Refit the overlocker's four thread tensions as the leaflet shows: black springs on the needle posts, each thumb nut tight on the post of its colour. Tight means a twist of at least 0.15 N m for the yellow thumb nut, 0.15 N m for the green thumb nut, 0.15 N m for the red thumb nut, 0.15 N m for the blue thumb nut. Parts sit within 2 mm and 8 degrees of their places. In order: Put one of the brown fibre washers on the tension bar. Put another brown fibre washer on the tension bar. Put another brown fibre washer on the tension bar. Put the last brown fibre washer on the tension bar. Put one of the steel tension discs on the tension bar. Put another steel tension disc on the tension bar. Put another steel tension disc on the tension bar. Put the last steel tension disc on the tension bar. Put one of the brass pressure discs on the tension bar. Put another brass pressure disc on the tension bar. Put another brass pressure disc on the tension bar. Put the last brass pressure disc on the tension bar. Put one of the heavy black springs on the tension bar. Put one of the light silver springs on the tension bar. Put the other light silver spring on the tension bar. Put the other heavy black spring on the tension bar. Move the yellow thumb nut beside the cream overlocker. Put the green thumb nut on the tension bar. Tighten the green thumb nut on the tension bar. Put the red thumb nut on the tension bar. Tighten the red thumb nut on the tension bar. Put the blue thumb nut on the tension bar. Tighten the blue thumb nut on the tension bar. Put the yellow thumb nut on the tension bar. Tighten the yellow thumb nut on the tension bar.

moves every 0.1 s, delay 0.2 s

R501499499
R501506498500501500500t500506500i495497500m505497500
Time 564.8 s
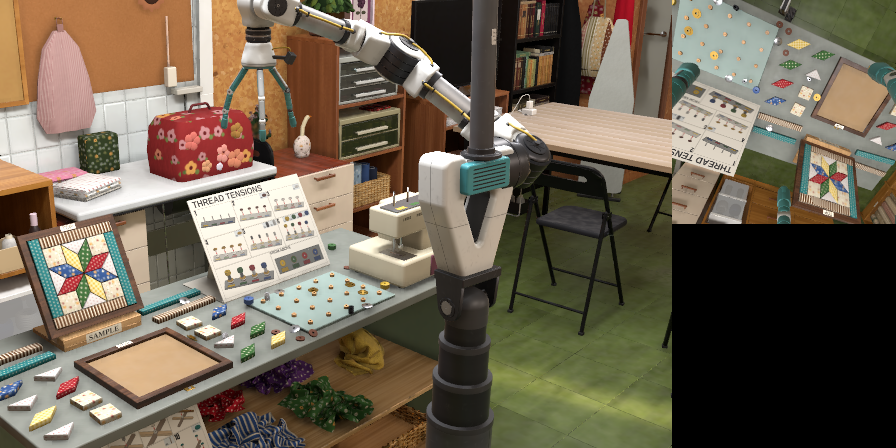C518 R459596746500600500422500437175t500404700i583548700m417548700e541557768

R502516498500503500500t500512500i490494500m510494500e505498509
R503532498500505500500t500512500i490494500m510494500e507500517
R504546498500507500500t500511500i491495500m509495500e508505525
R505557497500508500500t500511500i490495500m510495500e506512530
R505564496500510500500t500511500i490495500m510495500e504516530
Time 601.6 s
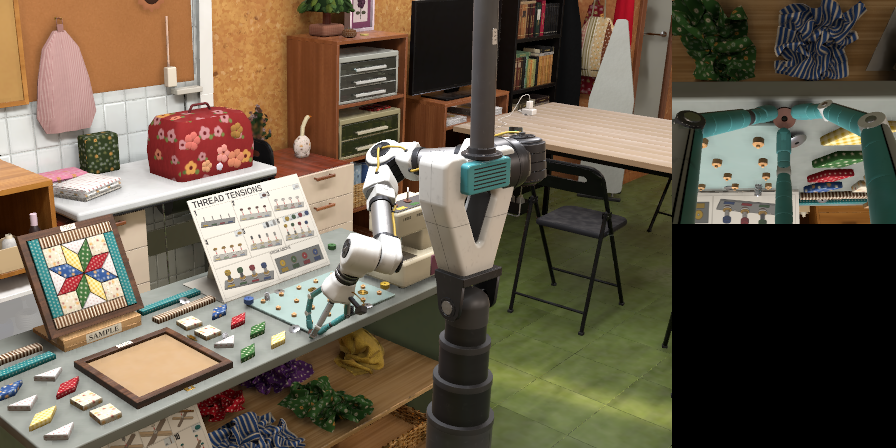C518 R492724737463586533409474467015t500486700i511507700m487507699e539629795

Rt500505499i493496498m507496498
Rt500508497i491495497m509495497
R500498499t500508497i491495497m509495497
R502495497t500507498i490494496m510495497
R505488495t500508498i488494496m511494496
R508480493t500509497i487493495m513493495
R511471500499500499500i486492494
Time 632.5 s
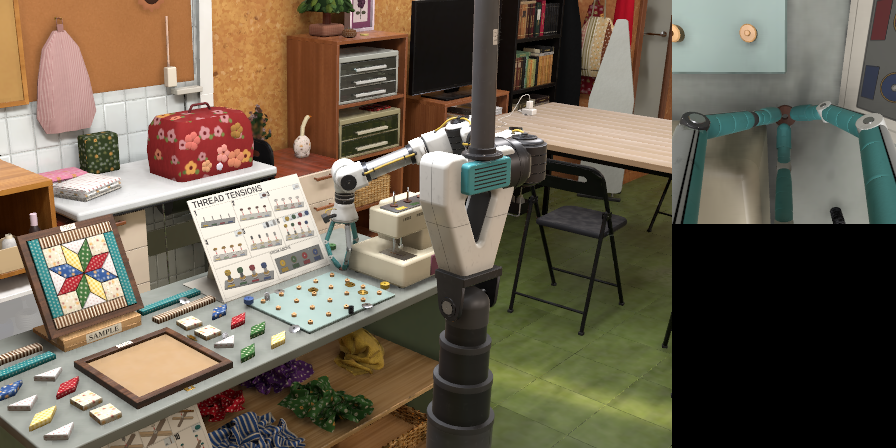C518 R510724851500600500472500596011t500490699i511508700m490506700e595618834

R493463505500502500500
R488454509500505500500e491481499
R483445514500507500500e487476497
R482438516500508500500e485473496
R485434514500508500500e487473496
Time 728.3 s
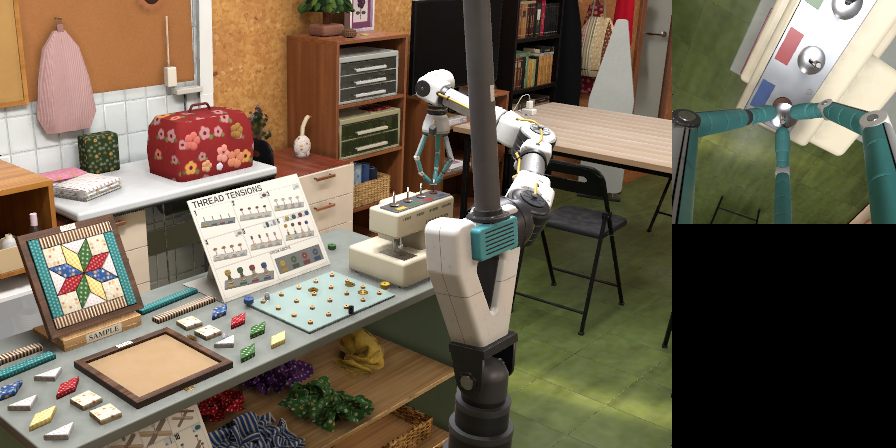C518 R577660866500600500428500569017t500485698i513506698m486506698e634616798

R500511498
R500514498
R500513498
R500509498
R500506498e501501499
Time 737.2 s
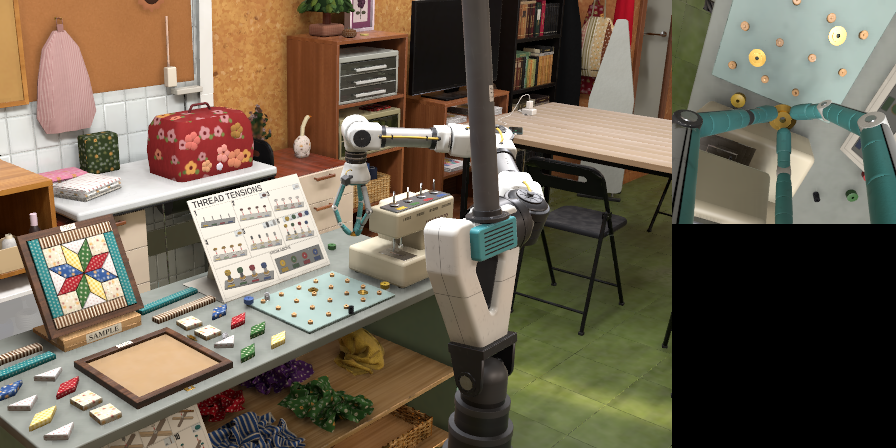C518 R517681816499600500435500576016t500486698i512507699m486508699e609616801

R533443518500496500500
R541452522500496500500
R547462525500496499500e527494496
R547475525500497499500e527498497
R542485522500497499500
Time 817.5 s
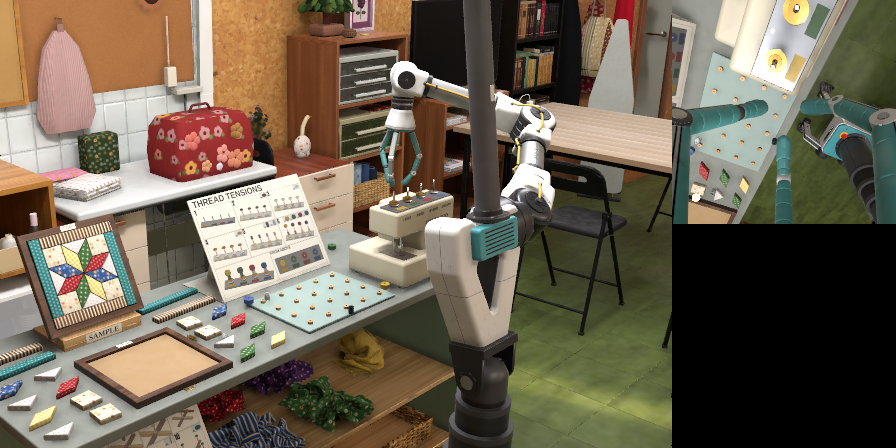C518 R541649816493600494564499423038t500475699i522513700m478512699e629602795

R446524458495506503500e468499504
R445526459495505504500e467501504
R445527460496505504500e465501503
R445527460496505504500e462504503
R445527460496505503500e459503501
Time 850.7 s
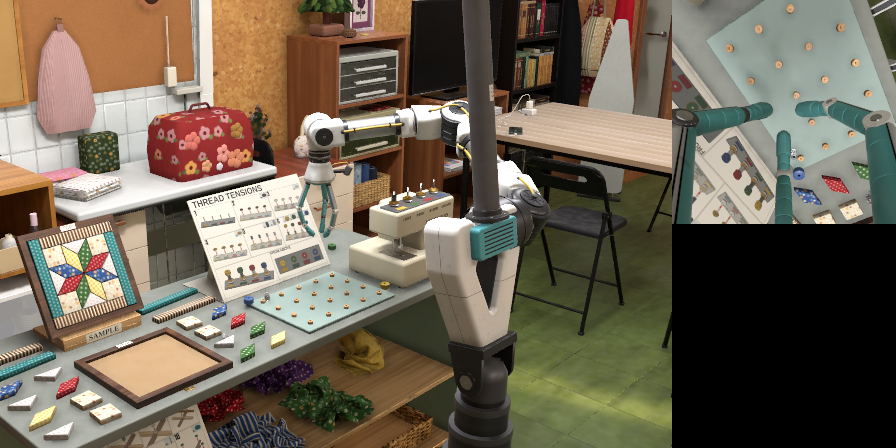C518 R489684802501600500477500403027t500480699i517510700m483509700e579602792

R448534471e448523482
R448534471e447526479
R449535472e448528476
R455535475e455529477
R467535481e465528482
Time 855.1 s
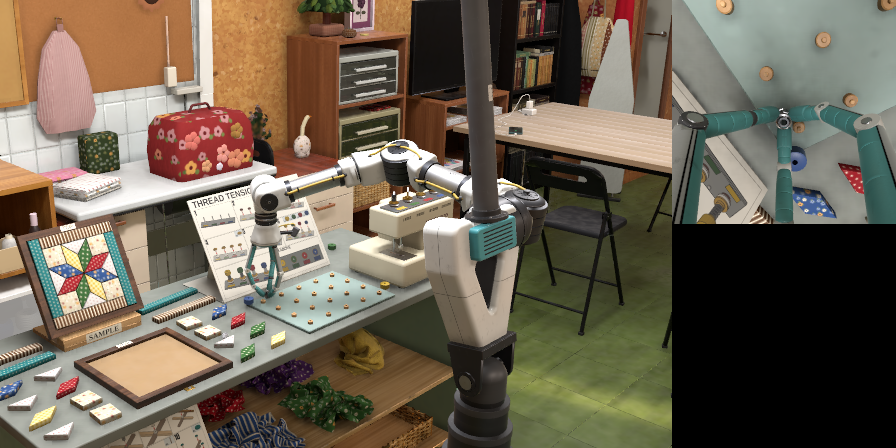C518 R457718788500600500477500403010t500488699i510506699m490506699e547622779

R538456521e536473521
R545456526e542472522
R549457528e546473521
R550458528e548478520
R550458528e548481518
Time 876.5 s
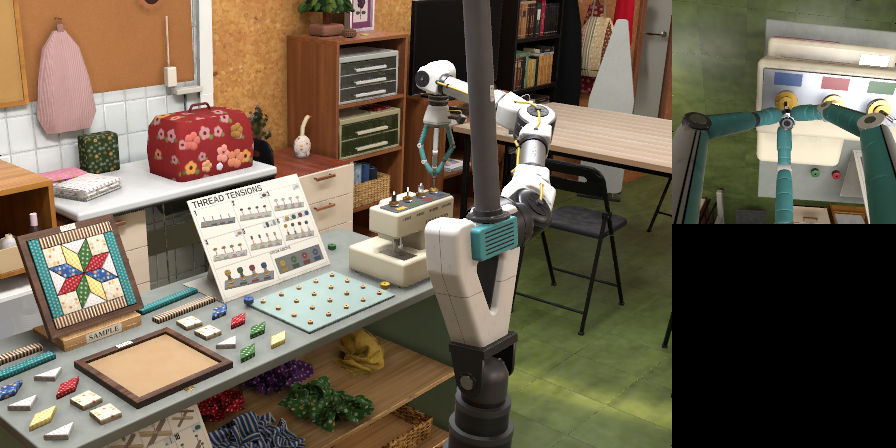C518 R578654866500600500407500463010t500491699i511507699m490506699e633602794

R500505498
R500505498
R500506498
R500506498
R500505498
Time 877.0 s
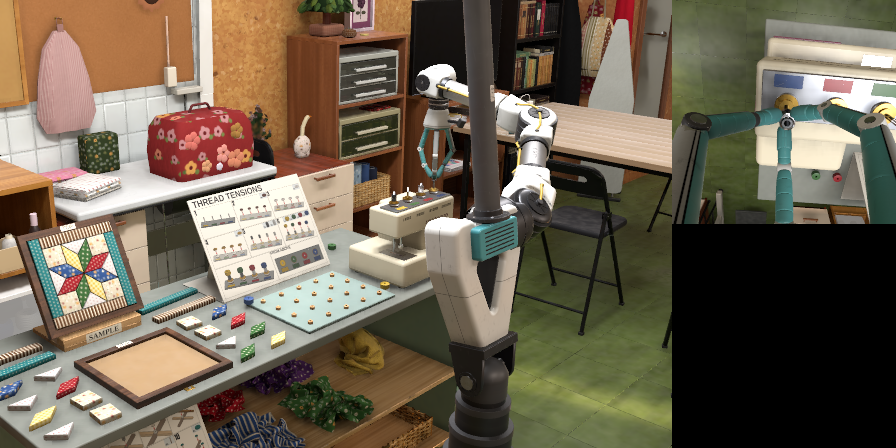C518 R578656866500600500407500463010t500491699i511507699m490506699e634604794

R500503498t501507498m512496496
hold
hold
R500499497
R501499498
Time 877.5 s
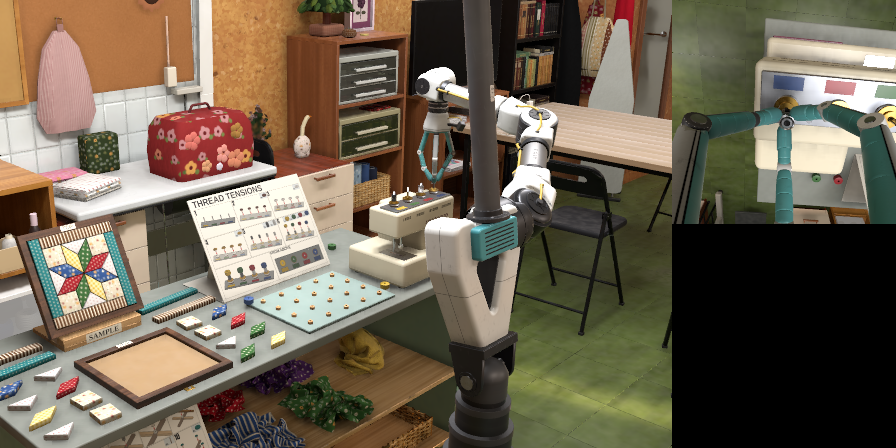C518 R578658866500600500407500463010t500491699i511507699m490506699e635605794

hold
R501500499
R500500498
R500500498
hold
hold
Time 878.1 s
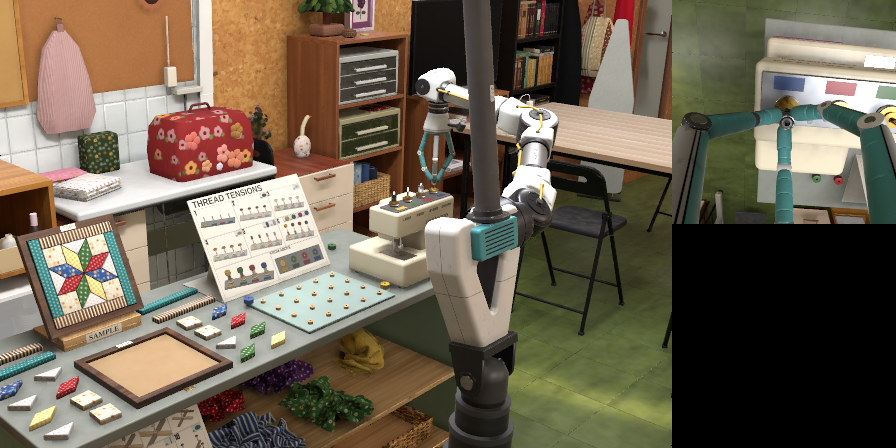C518 R578659866500600500407500463010t500491699i511507699m490506699e635605794

R500503498
R500507498
R500509498
R500507498
R500504498
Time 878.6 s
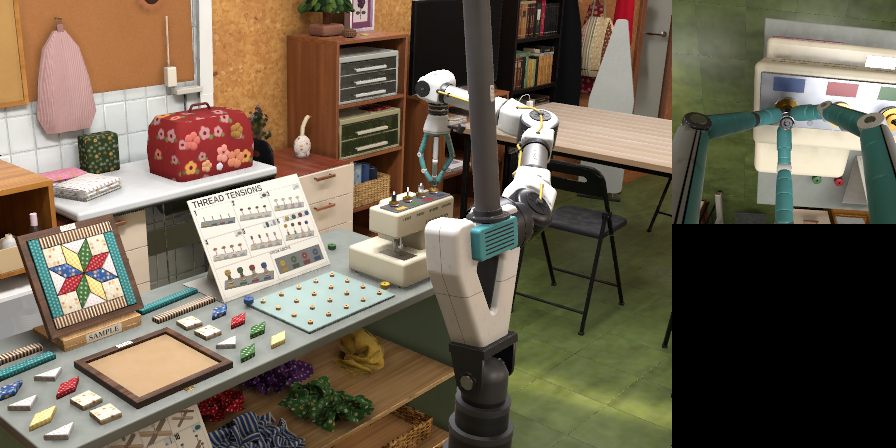C518 R578661866500600500407500463010t500491699i511507699m490506699e636606795

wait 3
Rt500504499i493495498m506498498
Rt500500501i500500501m500500501
Rt500499500i501500500m499501500
R500499498t500498500i501501500m499501500
Rt500498499i501501499m498501499
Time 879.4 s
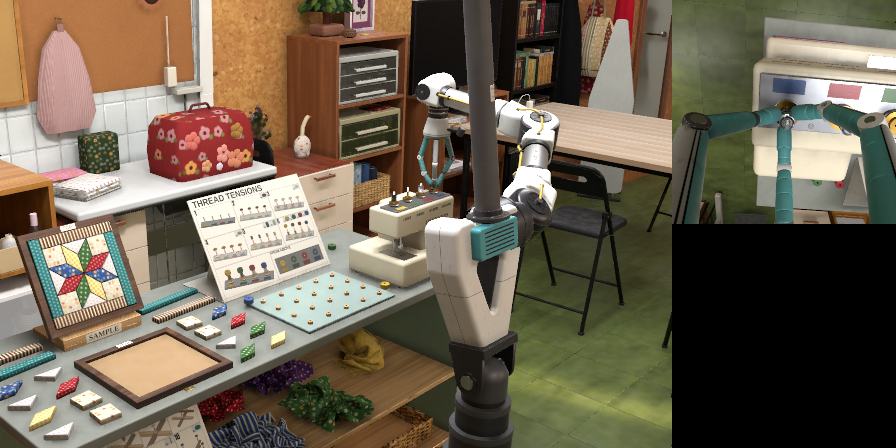C518 R578662866500600500407500463012t500490700i513508700m489506700e636607795

Rt500497500i502501500m498501500
Rt500490500i507504500m493504500
Rt500488500i509505500m492505500
Ri506503500m493504500
Ri502500500
hold
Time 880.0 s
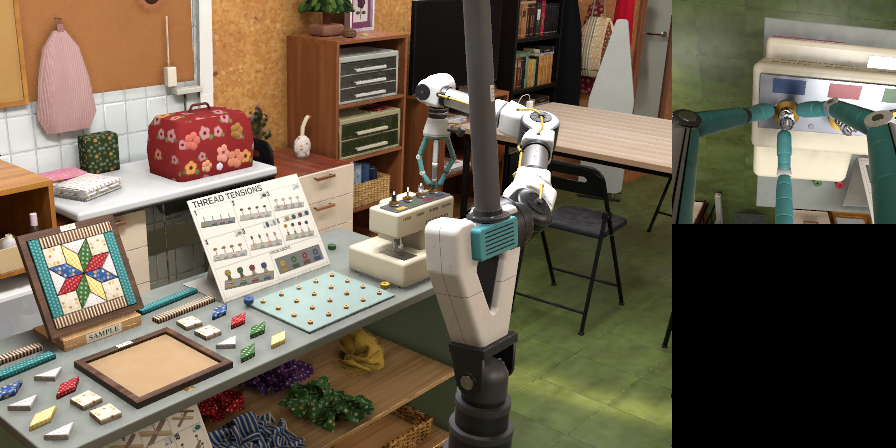C518 R578662866500600500407500463033t500478699i521513699m481511699e636607795

hold
R500497498
R500494498
R500489498e494494500
R500484498
R500477498
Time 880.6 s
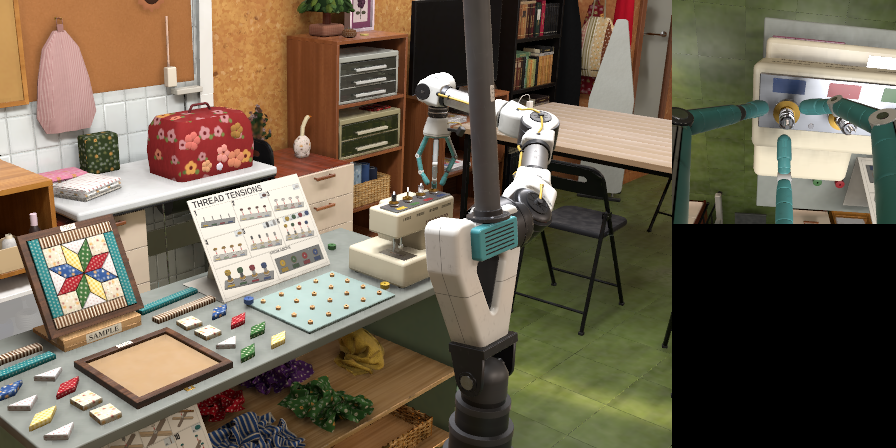C518 R578661866500600500407500463036t500476699i521512699m479512699e636606795

R500470498
R499466498
R500466498
R499473497
R500484498
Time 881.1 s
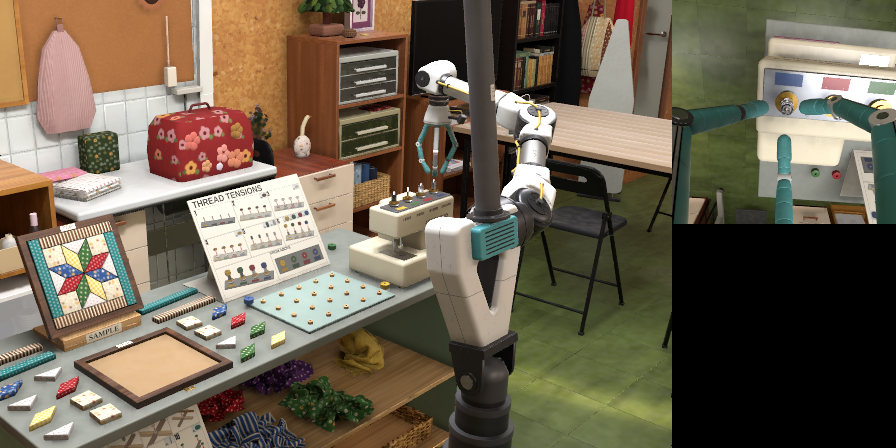C518 R578652866500600500407500463036t500476699i521512699m479512699e633603794

hold
hold
hold
B500499500
B504493500
B511482501
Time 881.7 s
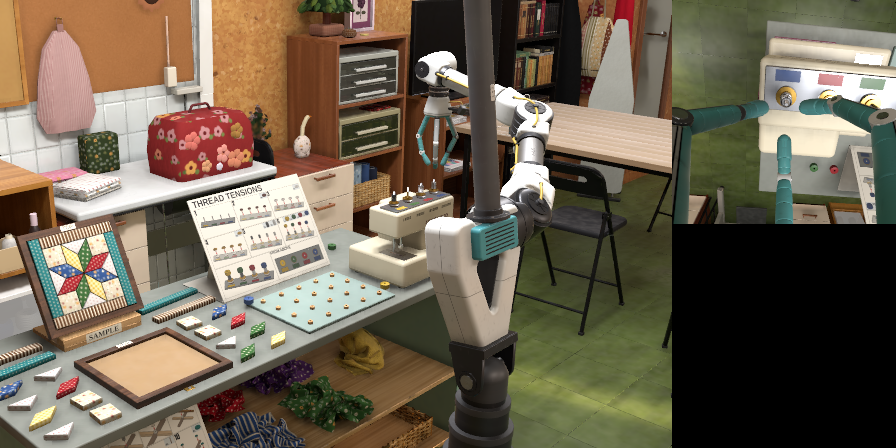C518 R578647866500600500407500463036t500476699i521512699m479512699e631600794

B518468502
B524457503
B528449503
B531446502
B530448502
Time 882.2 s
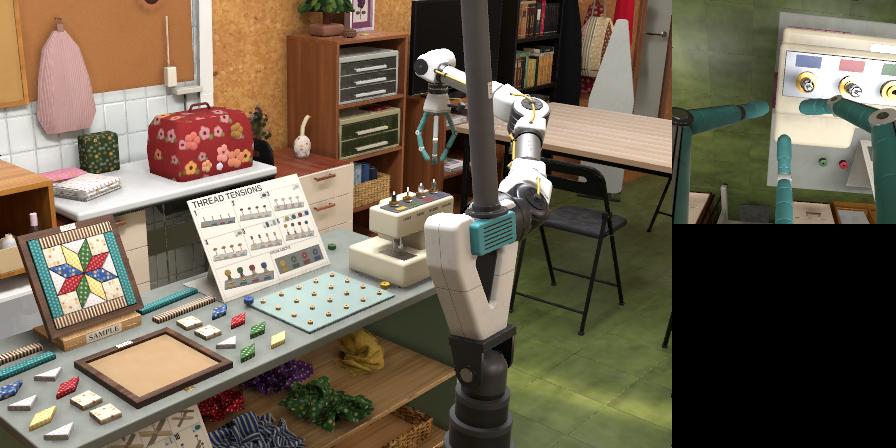C518 R580646881500600500407501463036t500476699i521512699m479512699e635601813

B528453503
B523462503
B516473502
B508487500
hold
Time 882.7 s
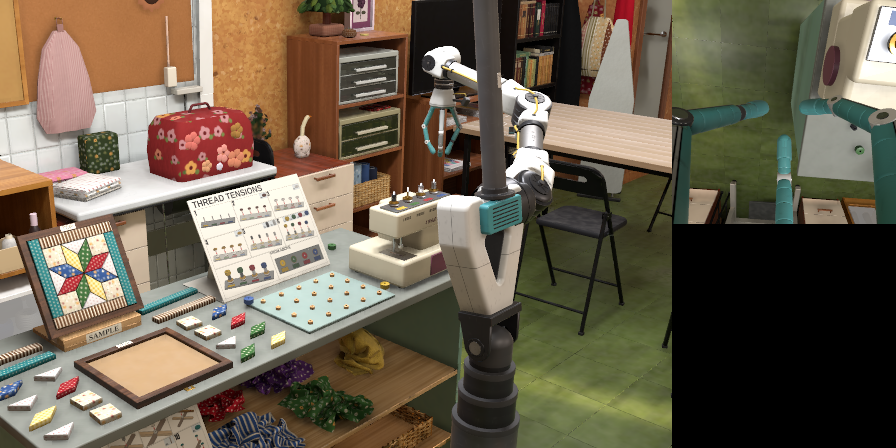C518 R586648908500600500408500462036t500476699i521512699m479512699e639600835

hold
hold
hold
hold
hold
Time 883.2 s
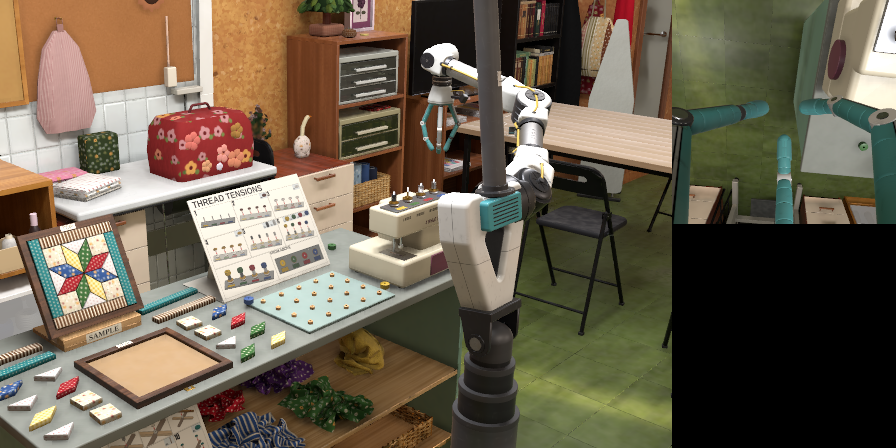C518 R585646909500600501408501462036t500476699i521512699m479512699e640600839

hold
hold
hold
R491500503500498500500i499500500
R481502508500495500500
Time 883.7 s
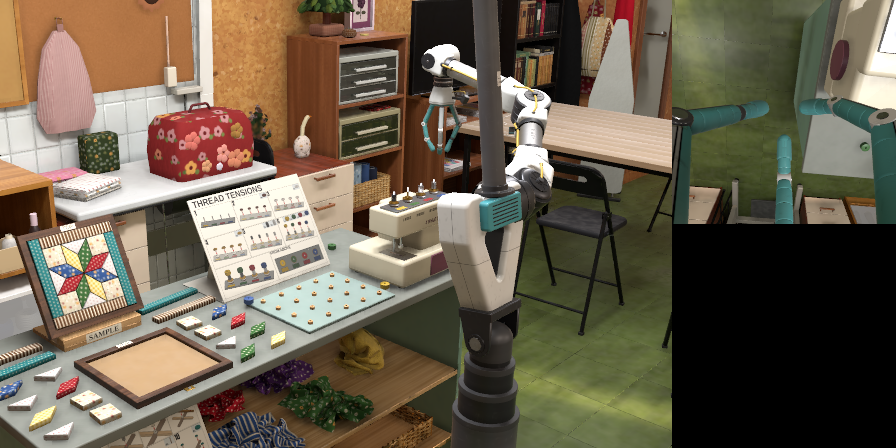C518 R586647911500600500408500462036t500476699i521512699m479512699e640600839

R465509511500492500500t500505499i494497499m506496499
R454517510500490500500t500502500i499499500m501499500
R448526503501488500500i499499500m501499500
R446534497501487500500t500504499i494497498m505497498e463510505
R449539489501486500500t500499500i500500501m500500501
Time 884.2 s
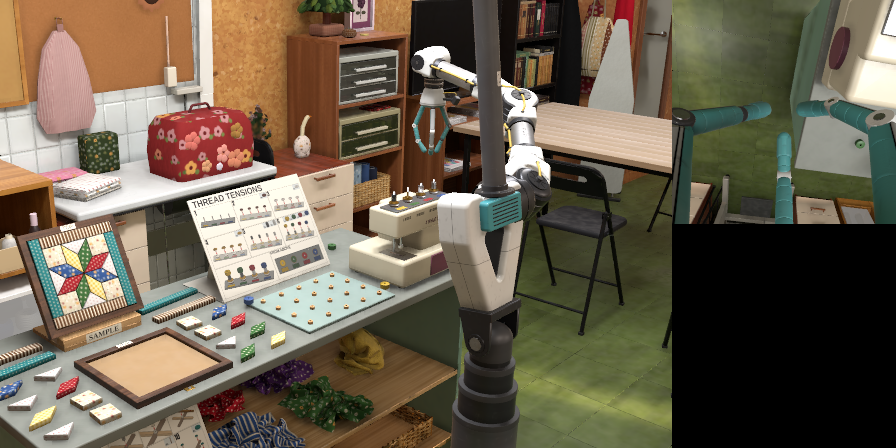C518 R575650914500600499411500454029t500479699i518510699m482510699e626601841

R452542483500486500500t500504499i495498499m505497499
R455544478500486501500t500499501i502501501m498501501
R457546475500487501500t500502500i497498499m503498499
R458546473500487501500t500499501i502501501m498501501e488517505
R459546472500487501500i502501501m498501501e485514504
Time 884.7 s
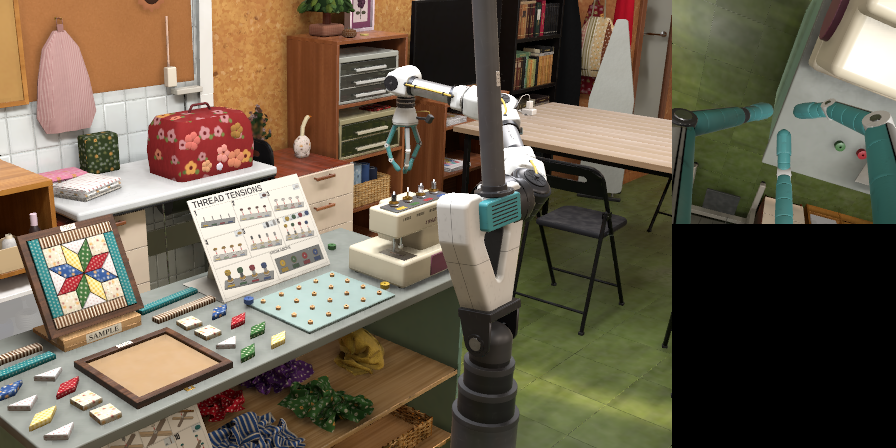C518 R556666911501600500421501439023t500481698i515509698m485509698e619604843

R459546472500486501500
R460546472500486500500
R460547472500486500500
R460547472500486501500
R461547472500486501500e474521502
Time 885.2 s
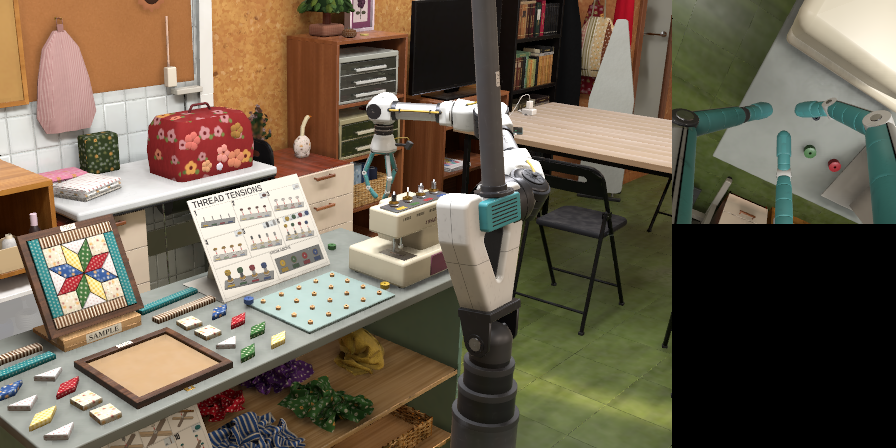C518 R539685900500600500434500425027t500480699i517510699m483510699e613610844

R464546474500487501500e474519500
R471543479500489501500
R480539485500491500500
R490531491
R495523495
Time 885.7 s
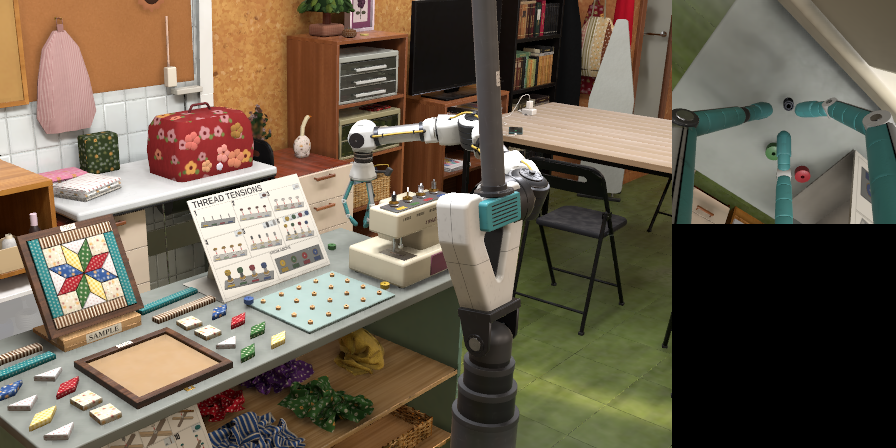C518 R524705890500600500450500414027t500480699i517510699m483510699e603617845

R499513497501499501500
hold
hold
hold
hold
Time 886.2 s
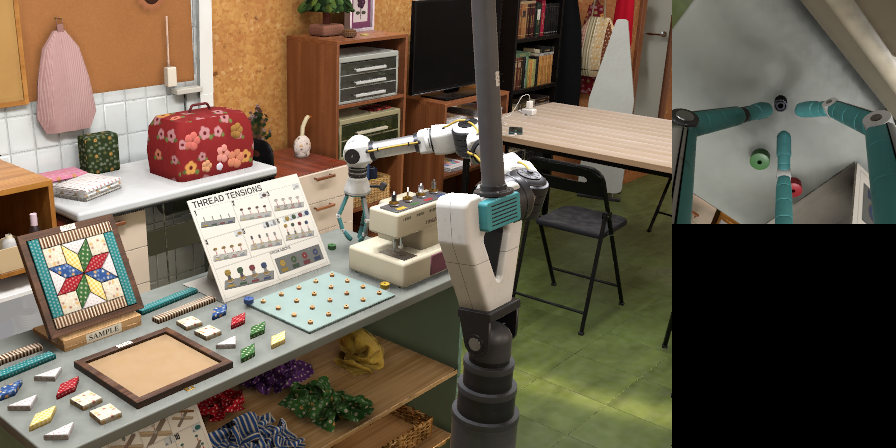C518 R521715888500600500454500411027t500480699i517510699m483510699e601622845

hold
hold
R500498499
hold
hold
R501499499
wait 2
R502506500
R503513501
R503518502e494511501
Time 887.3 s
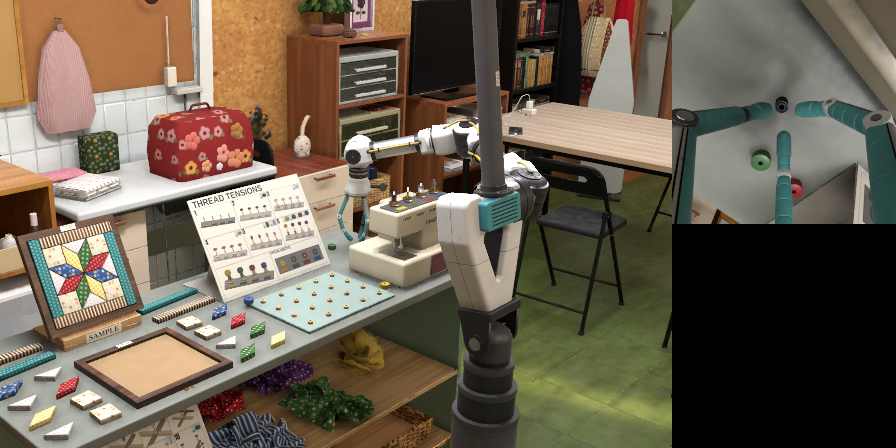C518 R521715888500600500454500411027t500480699i517510699m483510699e601622845

R502516501e493510501
R501513499e494507500
R500510498500500500500
R500508498
R500506499
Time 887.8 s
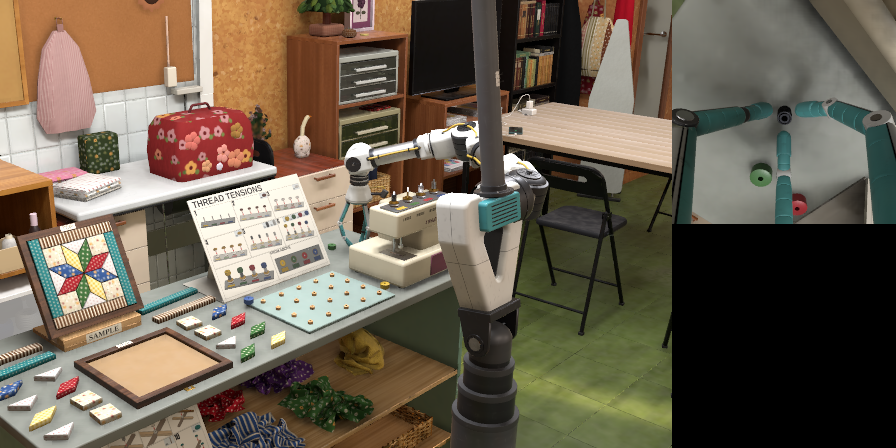C518 R522722889500600500454500411027t500480699i517510699m483510699e601625846

hold
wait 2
Rt500503500i498499500m502499500
Rt500505500i496498500m504498500
Rt500505500
Rt500505500i496498500m504498500
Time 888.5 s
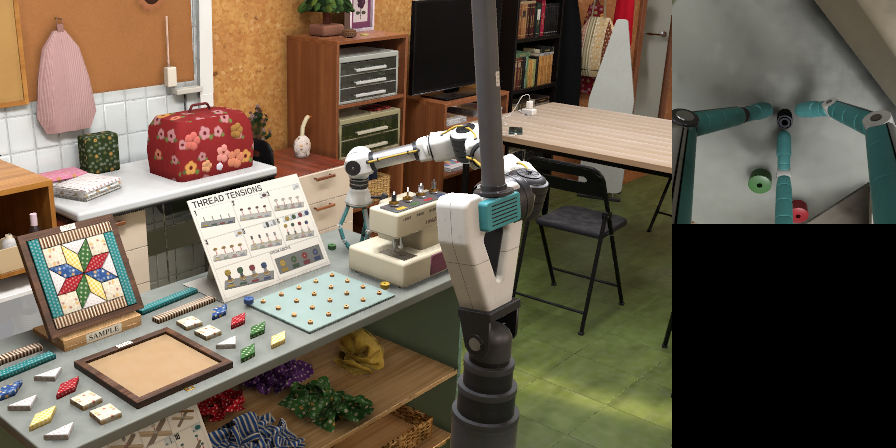C518 R522724889500600500454500411024t500482699i516509699m484509699e600626846

Rt500505500i496498500m504498500
Rt500505500i496498500m504498500
Rt500501500i496497500m504497500
Rt500503499i496497498m504497498
Rt500507497i491494496m509494496
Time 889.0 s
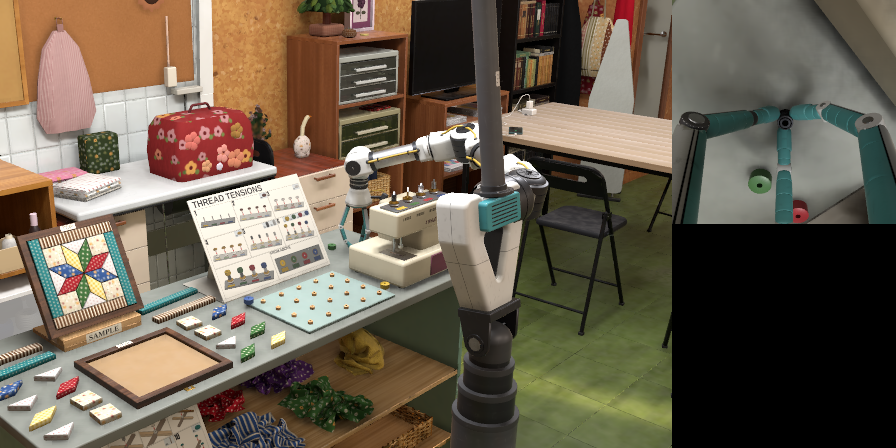C518 R522724889500600500454500411013t500488700i511507700m488507700e600626846

Rt500512495i486492493m514493493
Rm514493494
hold
Rt500509497
hold
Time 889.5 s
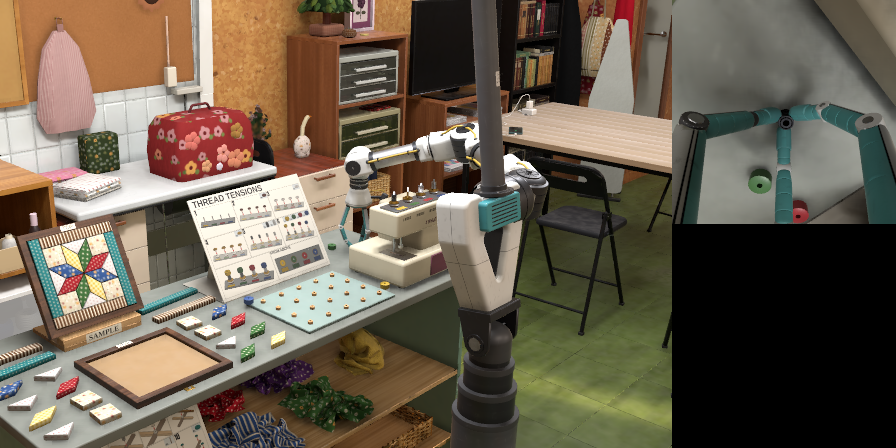C518 R522724889500600500454500411010t500490698i511507699m490506699e600626846

hold
R500494498
R500489498
R500480498
R500472497
R500459492
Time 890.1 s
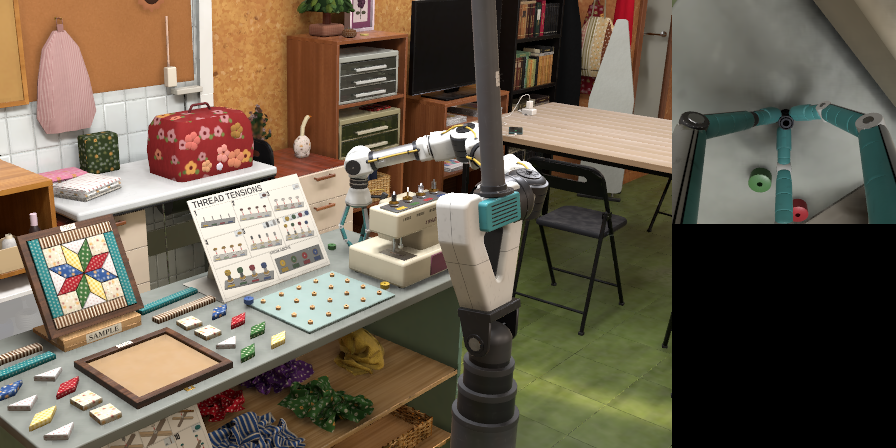C518 R522722889500600500454500411010t500490698i511507699m490506699e601625846

R500447486e507475497
R499437481m513494495e508471496
R499432477e507467494
R499430475
R499430475
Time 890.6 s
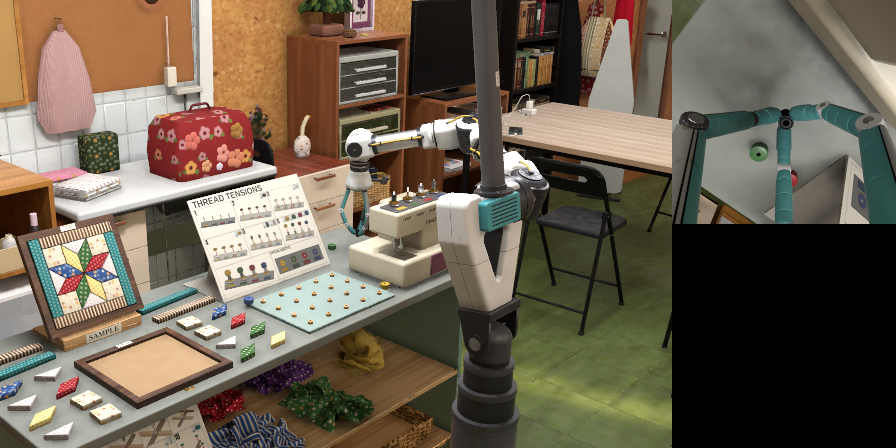C518 R522706886500600500454500411010t500490698i511507699m490506699e604618845

R501430474
R504431472e508471491
R510433469e513471491
R516436466e518472491
R525442462e526477493
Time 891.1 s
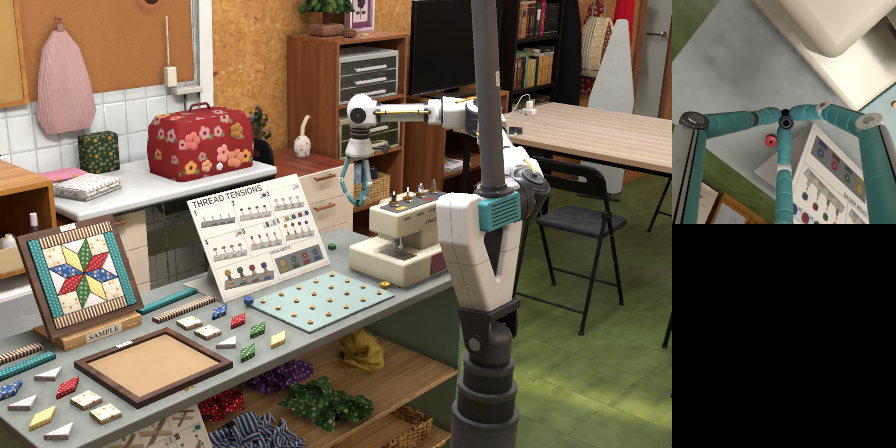C518 R522676875500600500454500411010t500490698i511507699m490506699e609602841

R533449460e535481493
R542458458e544486494
R548466457e549493495
R553476458e553499495
R554484460i485491494m513495495e552506496
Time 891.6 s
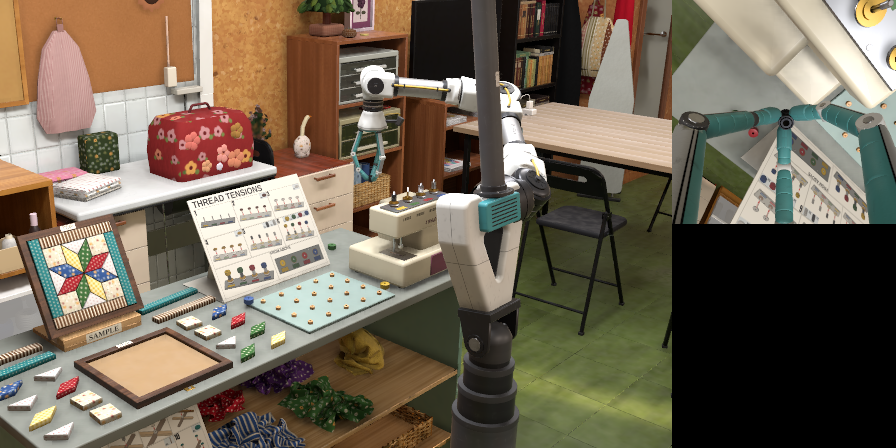C518 R532656862500600501454500411010t500490698i511507699m490506699e621595839

R549491466e547509496
R540496472
R528502480
R517506487
hold
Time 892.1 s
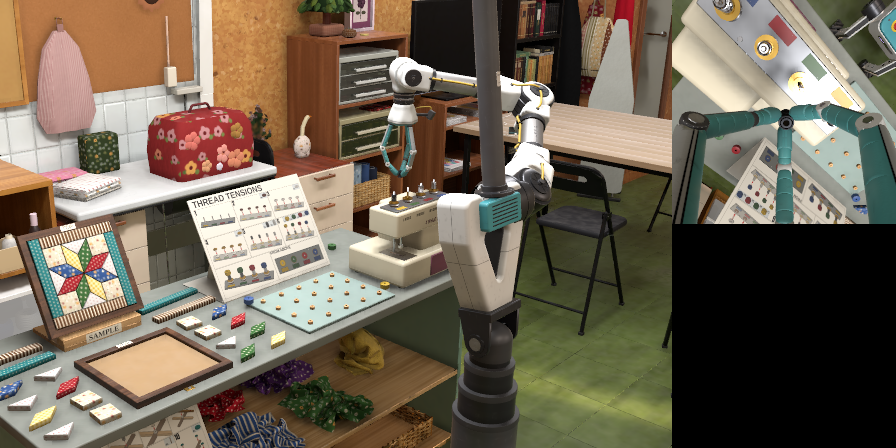C518 R552649847499600501454500411010t500490698i511506699m490506699e642596836

hold
hold
R500499498
hold
hold
R500503497
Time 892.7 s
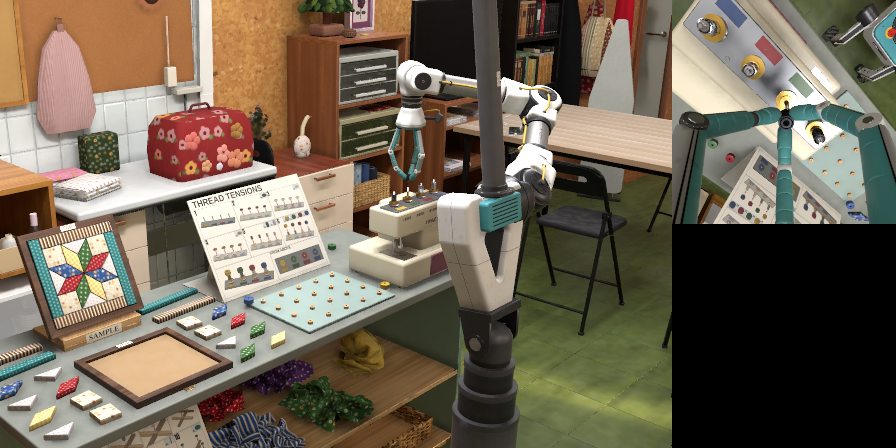C518 R557651844500600500454500411010t500490698i511506699m490506699e646598836

R500506497
R500508497
R500507497
R499506498
R499505498t501508498i485492494
R500505498
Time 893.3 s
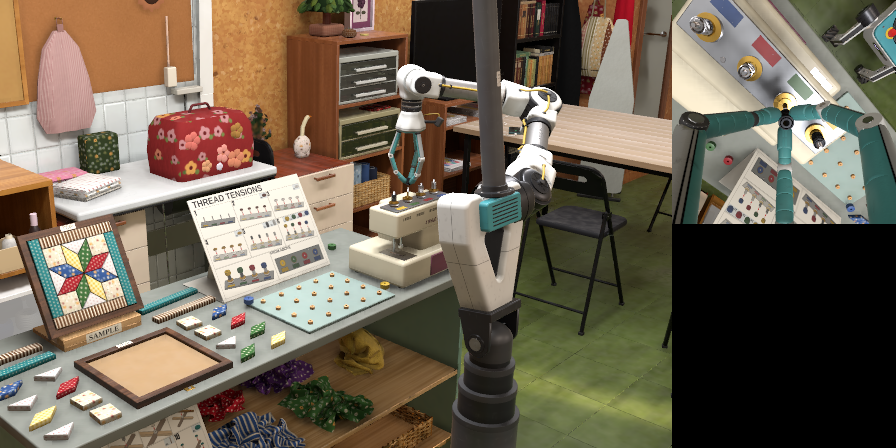C518 R557654843500600500454500411010t500490698i511506699m490506699e646599837

R500505498
R500506498
R500506499
R500506499
R500505499
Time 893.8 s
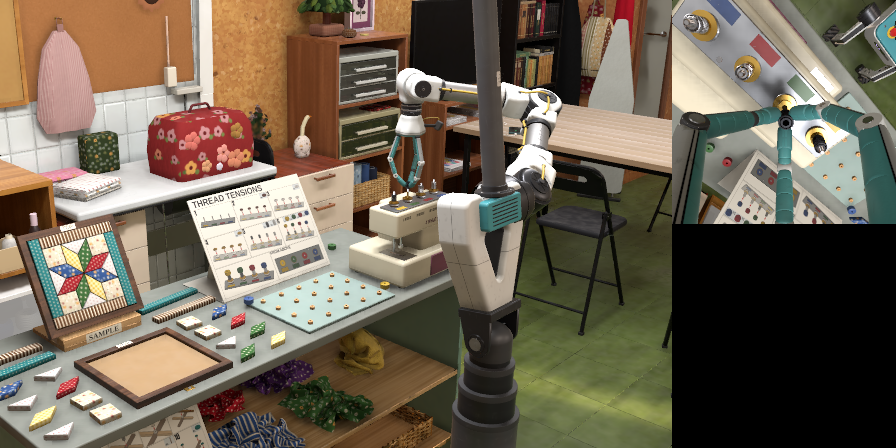C518 R557657843500600500454500411010t500490699i511506699m490506699e646600837

R500503499
hold
R500500498
R500500497
hold
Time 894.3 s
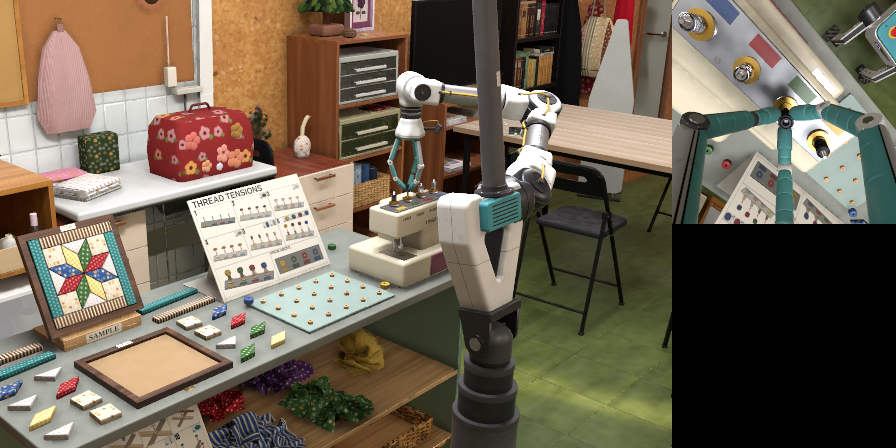C518 R557659843500600500454500411010t500490699i511506699m490506699e647601838

R501499498
R501500499t501508497i484492494m512494496
R500501499
hold
hold
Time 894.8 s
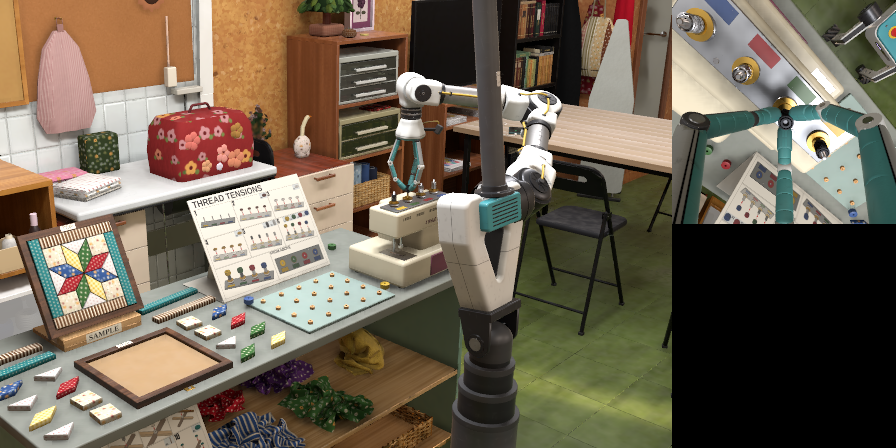C518 R557659843500600500454500411010t500490699i510507699m490506699e647601838

R500499498
hold
hold
R500503498e502499499
R500507498e502502500
R500508498
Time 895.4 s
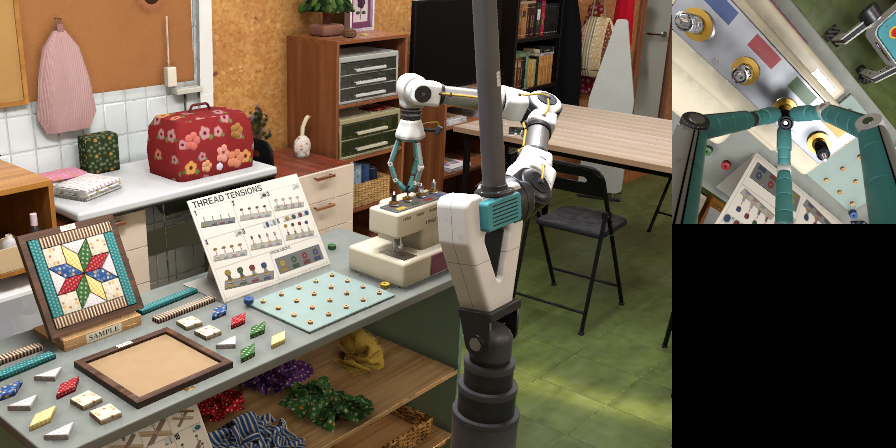C518 R557659843500600500454500411010t500490699i510507699m489506699e647602838

R500507498
R500504499
Rm514495495
hold
hold
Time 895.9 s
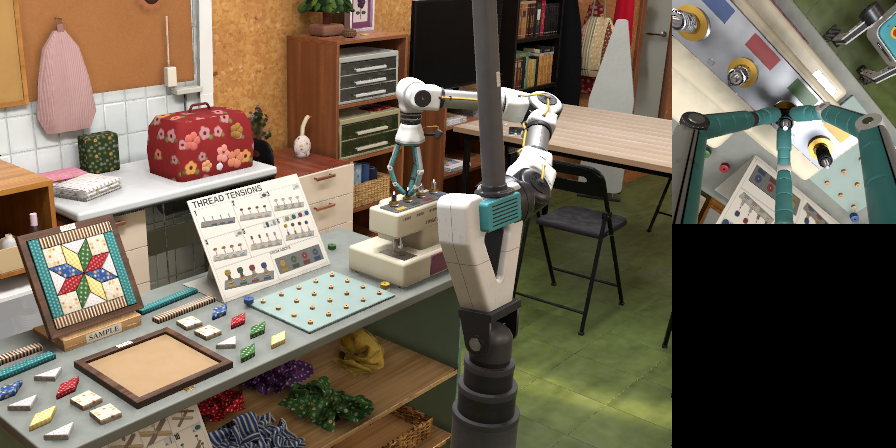C518 R557662843500600500454500411010t500490699i510507699m489506699e647602838

Rt500504499i492496497m507497498
Rt500499500i499500500m500499500
Ri501500500m499500500
Rt500498500i501501500m499501500
Rt500498500i502501500m498501500
Rt500497500i502501500m498502500
Rt500491500i507504500m493504500
Rt500486500i511506500m489507500
Rm491505500
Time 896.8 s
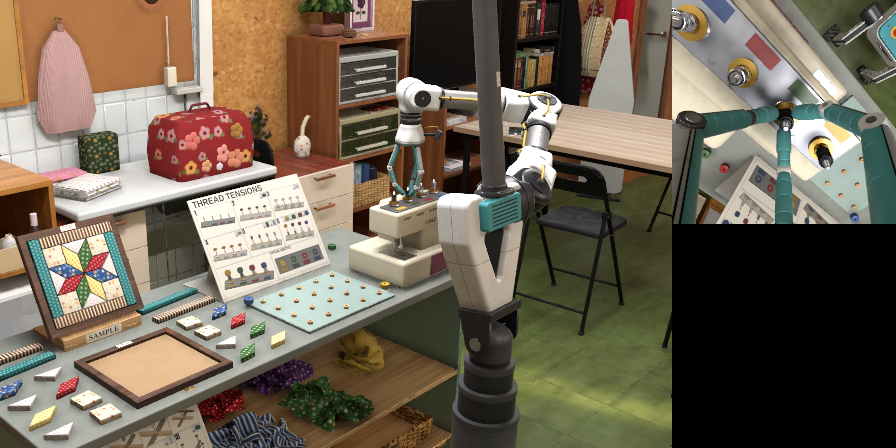C518 R557663843500600500454500411018t500486699i513509699m486508700e647602838

hold
Rm498501500
Ri501500500
R500497498
R500494498
R500489498
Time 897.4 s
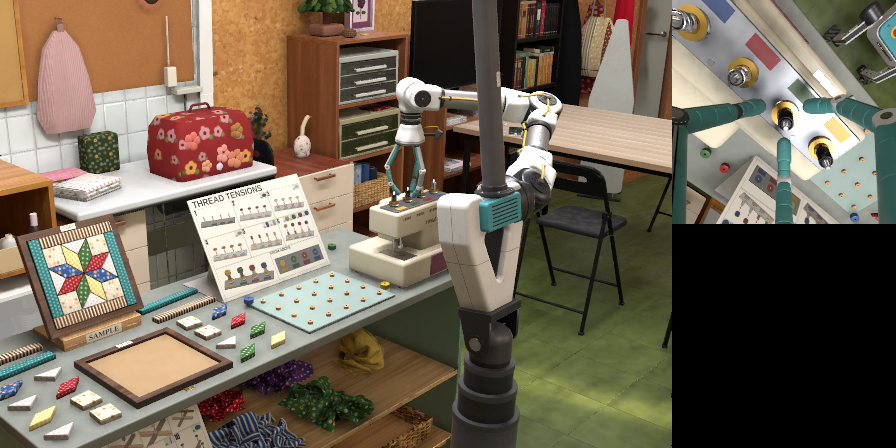C518 R557663843500600500454500411043t500473699i524514700m476514700e647602838

R500484498
R499477496501500499500
R496468492503501498500
R489465481505501497500e482474493
R479469464506502496500e472467491
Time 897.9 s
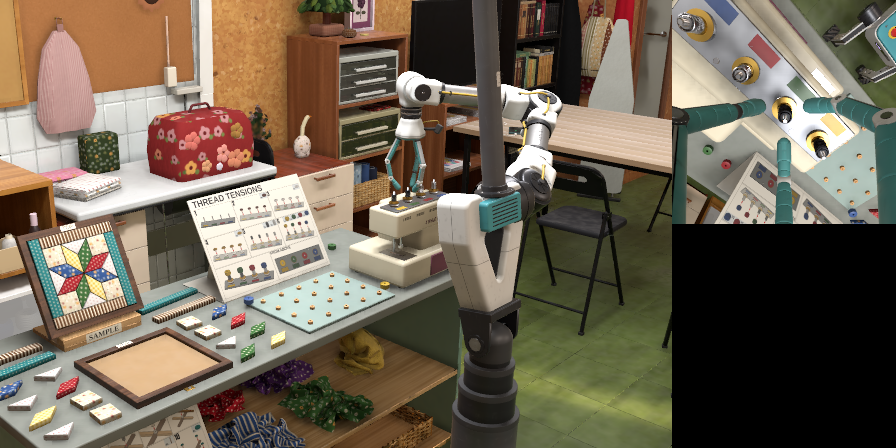C518 R556656843501600501454501411043t500473699i524514700m476514700e646599837

R470478450508502495500e461462489
R465488441508502494500e453462487
R464501440508502494500e449466486
R466515442508502495500e448473486
R470531449508502495500e449482489
